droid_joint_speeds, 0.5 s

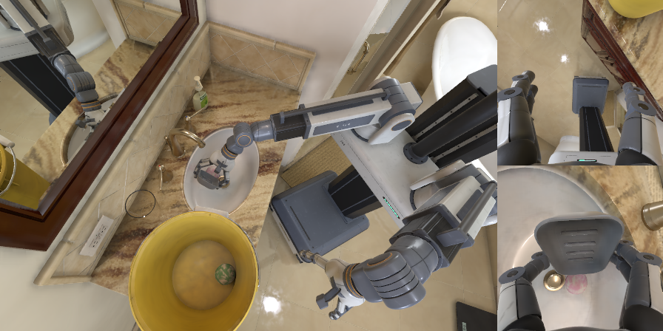R joints 16 79 79 23 -46 18, 673 -283 890, 62 11 -78, 57 -74 36, 76, tips 0 -47 145, 12 44 146, -12 47 147. L joints 1 111 79 0 -104 90, 548 173 1109, 13 0 -99, 0 -100 0, 126, tips 0 75 145, 12 -74 147, -12 -74 147. Torso joints 661. Camera 746 45 1736, -26 -34 -90, -89 45 9

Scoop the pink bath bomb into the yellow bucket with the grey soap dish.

[-0.13, -0.18, 0.000, -0.54, 0.57, 0.95, 0.52, 0.000, 0.000, 0.000, 0.000, 0.000, 0.000, 0.000, 0.000, 0.000, 0.00, 0.00, 0.000, 0.00, 0.00, 0.00, 0.00, 0.000, 0.000, 0.000, 0.000, 0.000, 0.000, 0.000, 0.000, 0.000, 0.000]
